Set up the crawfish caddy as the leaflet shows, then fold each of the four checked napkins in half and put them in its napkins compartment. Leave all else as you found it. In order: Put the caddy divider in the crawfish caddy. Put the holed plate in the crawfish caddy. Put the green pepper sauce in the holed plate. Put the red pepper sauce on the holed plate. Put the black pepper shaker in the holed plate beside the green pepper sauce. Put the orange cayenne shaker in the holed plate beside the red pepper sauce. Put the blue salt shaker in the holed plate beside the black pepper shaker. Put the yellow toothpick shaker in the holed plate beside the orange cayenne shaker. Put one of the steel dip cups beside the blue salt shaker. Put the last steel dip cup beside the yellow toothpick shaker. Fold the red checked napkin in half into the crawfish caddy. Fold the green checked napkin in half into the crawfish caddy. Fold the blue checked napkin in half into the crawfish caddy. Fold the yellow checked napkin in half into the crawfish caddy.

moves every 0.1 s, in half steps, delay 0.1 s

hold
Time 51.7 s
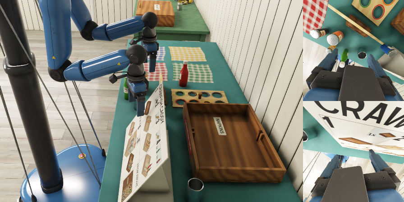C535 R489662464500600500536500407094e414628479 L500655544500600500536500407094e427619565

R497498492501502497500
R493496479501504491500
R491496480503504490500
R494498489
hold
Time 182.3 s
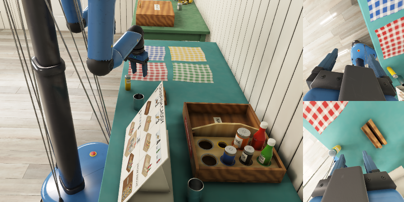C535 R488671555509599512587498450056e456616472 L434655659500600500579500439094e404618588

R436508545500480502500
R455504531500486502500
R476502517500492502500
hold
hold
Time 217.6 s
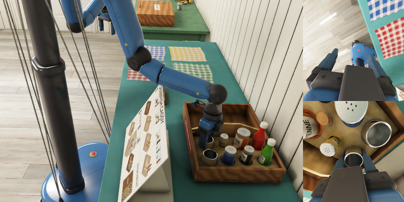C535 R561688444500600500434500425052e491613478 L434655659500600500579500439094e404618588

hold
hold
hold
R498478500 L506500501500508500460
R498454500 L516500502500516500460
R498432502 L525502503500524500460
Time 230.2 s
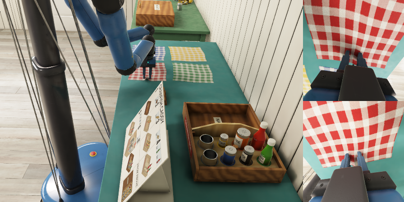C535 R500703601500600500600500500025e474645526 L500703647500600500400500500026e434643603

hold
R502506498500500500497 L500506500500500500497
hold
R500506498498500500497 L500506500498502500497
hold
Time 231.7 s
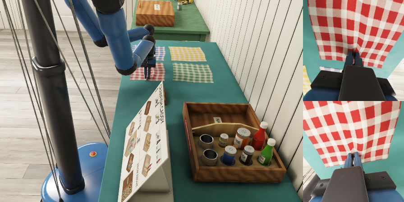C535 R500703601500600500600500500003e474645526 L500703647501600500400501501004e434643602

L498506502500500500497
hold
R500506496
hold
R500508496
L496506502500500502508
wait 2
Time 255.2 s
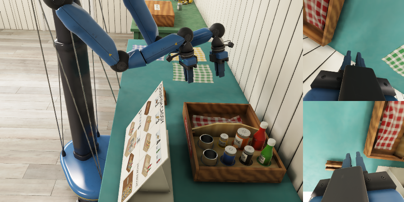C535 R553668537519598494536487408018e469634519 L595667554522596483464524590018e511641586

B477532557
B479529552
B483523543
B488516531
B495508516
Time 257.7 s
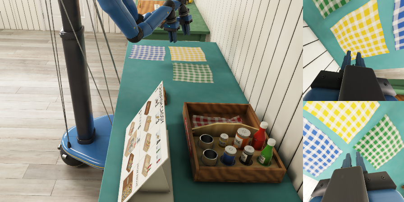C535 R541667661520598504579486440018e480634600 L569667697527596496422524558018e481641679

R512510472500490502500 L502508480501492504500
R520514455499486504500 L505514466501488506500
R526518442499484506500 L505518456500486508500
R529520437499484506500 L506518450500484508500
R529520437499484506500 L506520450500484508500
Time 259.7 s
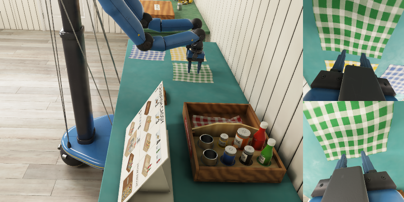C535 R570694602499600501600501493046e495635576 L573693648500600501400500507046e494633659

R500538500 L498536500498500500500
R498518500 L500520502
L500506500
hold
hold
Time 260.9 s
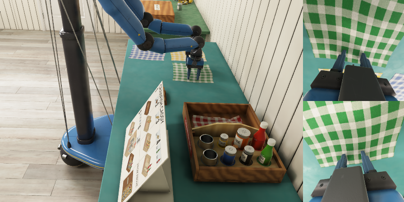C535 R570703602500600500600500494046e495635576 L573702647500600500400500506046e495632659

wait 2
R502502500 L500502500
R504508501 L504506501
R502510500 L504508501
R500508500 L502506500
L500506500
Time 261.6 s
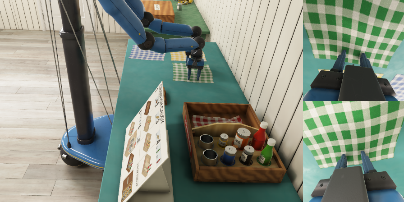C535 R571703602500600500600500494046e496634576 L574703648500600500400500506046e496632659

hold
hold
R500506500 L500508500
hold
L500506500
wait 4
R500506500500500500497 L500506500500500500497
R500506500500500500508
hold
L502506500500500502508
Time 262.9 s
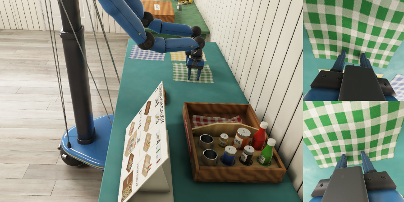C535 R571703602500600500600500494043e496634577 L574703648500600500400500506046e496632659

R500506500500500500497
L500506500500500500497
hold
hold
R502508500500500500497 L500506500500500502508
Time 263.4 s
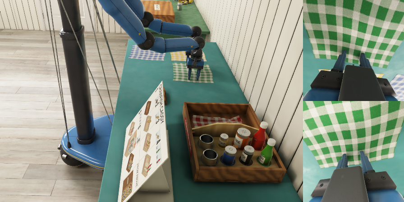C535 R571703602500600500600500494041e496634577 L574703647500600500400500506041e496631659

L500506500500500502497
R500506500502500500497
L498508500
R500506500500500500497 L498508500500500500496
hold
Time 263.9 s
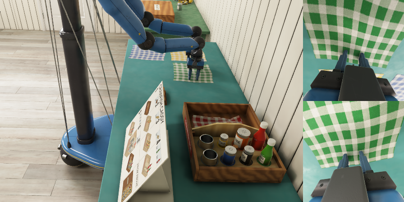C535 R571703602500600500600500494033e496634577 L574703647500600500400500506037e496631659

R500506500500500500497 L498506502500500502497
hold
R502508498500500500497 L500506500500500500497
hold
R500506500500500500497 L500508500500500502497
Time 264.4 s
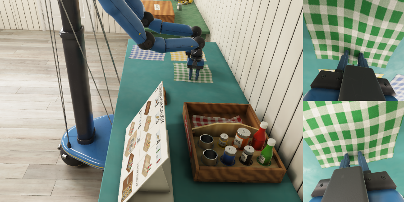C535 R571703602500600500600500494028e496634577 L574703647500600500400500506032e496632659

hold
R500508500500500500497 L500508502500500500497
hold
R500508500502500500497 L498508502500500502497
hold
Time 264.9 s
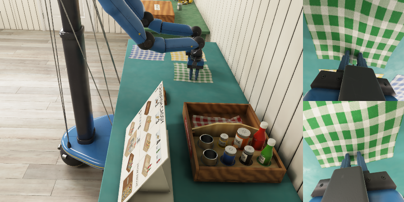C535 R571703602500600500600500494021e496634577 L574703647500600500400500506025e496632659

R502506498500500500497 L500508500500500500497
hold
R500508500500500500497 L500508502502500502497
L500506502
R500508500500500500497 L500506500500500500497
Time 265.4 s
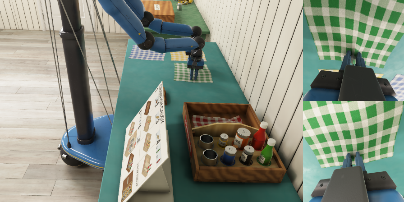C535 R571703602500600500600500493016e496634577 L574703647500600500400500506020e496631659

hold
R500508498500500500497 L498508502500500500497
hold
R500508498500500500497 L500508502502500502497
hold
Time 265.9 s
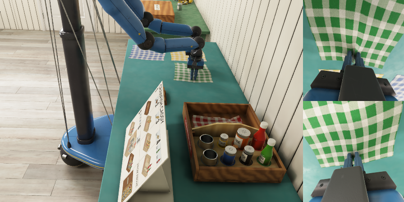C535 R571703602500600500600500493006e496634577 L574703647500600500400500506013e496632659

R500508500500500500497 L500508502500500500497
L500506502500500500500
L500508502502500502497
hold
L500506502502500500497
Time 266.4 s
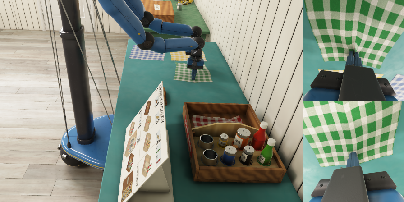C535 R571703602501600500600499493000e496634577 L574703647500600500400500506004e496631659

hold
L500508502
hold
hold
L500508502500500500508
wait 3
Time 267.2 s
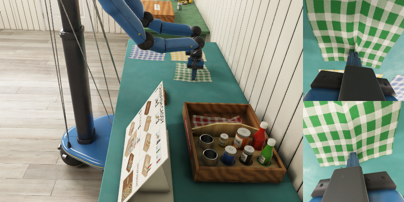C535 R571703602501600500600499493000e496634577 L574703647500600499400500506002e496632659

hold
hold
L500506502
hold
hold
L500508502
hold
hold
L500506502
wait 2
R502492500
R500484500
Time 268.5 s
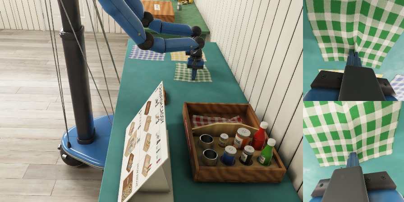C535 R571703602500600500600500493000e496634577 L574703647500600500400500506002e496632659

R500488500
hold
hold
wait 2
L500500500500500500500
hold
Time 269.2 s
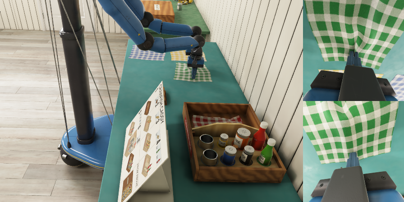C535 R571701602500600500600500493000e495634576 L574703647500600500400500506002e496632659

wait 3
R500500500500500500540
R500500500500500500540
R500500500500500500540
R500500500500500500540
R500500500500500500540
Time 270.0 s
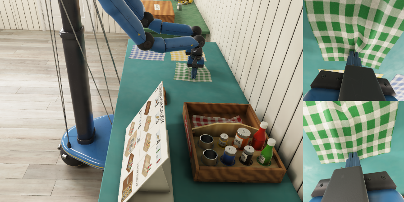C535 R571701602500600500600500493009e495634576 L574703647500600499400500506002e496632659

R500500500500500500532
hold
hold
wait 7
R500500498
hold
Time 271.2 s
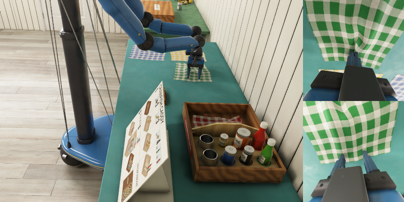C535 R571701602500600500600500493056e495634576 L574703647500600499400500506002e496632659

hold
L500490500
L500478500
R500502500 L500476500
R498504500 L500478500
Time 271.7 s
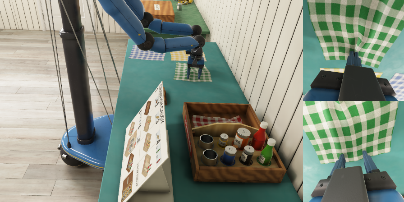C535 R571701602500600500600500493056e495634576 L574701647500600500400500506002e495632659

R498504500 L500486500
R500504500
hold
hold
R500500500
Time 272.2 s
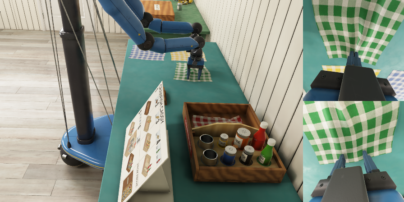C535 R571702602500600500600500493056e495634576 L574698647500600500400500506002e495632659

hold
R498502500
R498508500
R500514500
R500514500
hold
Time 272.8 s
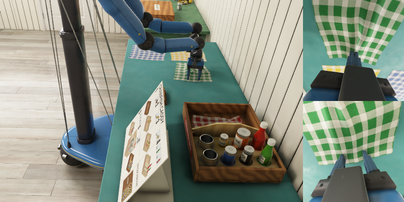C535 R571703601500600500600500493056e496634576 L574698647500600500400500506002e495632659

R500510500
hold
hold
R500508500
hold
R500506500
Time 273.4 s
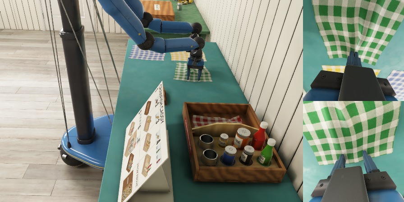C535 R571703601500600500600500493056e496634576 L574698647500600500400500506002e495632659

hold
R500508500
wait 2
R500508500500500500497
R500508500500500500508
hold
R500506500500500500497
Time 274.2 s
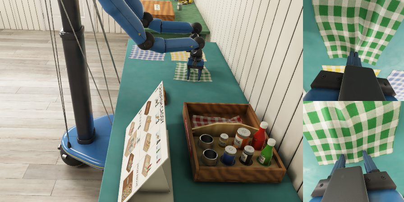C535 R571703601500600500600500493053e496634576 L574698647500600500400500506002e495632659

hold
hold
R500508500
R500508500500500500497
hold
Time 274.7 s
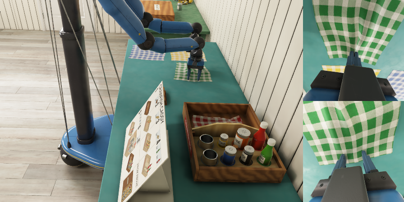C535 R571703602500600500600500493051e496634577 L574698647500600500400500506002e495632659

R500508500500500500497
hold
R500506500500500500497
hold
R498508500500500500497
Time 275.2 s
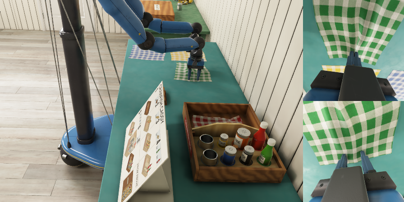C535 R571703602500600500600500493044e496634577 L574698647500600500400500506002e495632659

hold
R498508500500500500497
hold
R500506500502500500497
hold
